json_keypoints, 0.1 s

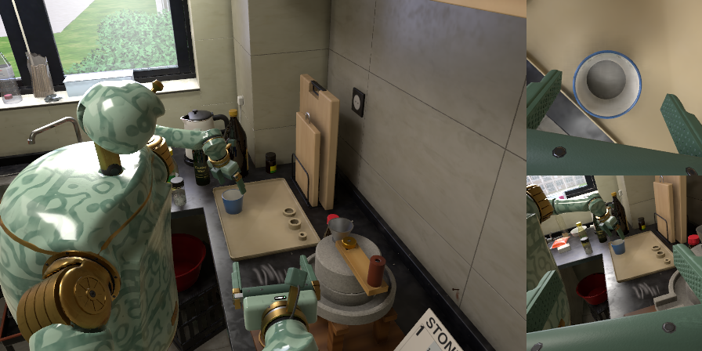R 387 -121 364, -15 99 -7, 99 15 -1, 110. L 242 580 112, 22 25 -94, 75 -66 0, 98. Base. Camera 400 -670 863, -3 87 -49, 100 2 -3
{"right": {"points": [404.7, -239.8, 372.2, 322.7, -131.0, 364.4, 451.2, -111.9, 362.6]}, "left": {"points": [215.9, 549.7, 225.6, 286.8, 540.6, 112.5, 197.6, 618.5, 112.3]}, "base": [0.0, 0.0, 0.000]}

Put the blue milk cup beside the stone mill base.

{"right": {"points": [404.4, -239.9, 372.1, 322.7, -130.9, 364.4, 451.3, -112.1, 362.6]}, "left": {"points": [215.2, 552.7, 218.3, 286.0, 543.6, 105.1, 196.8, 621.6, 105.0]}, "base": [0.0, 0.1, 0.000]}
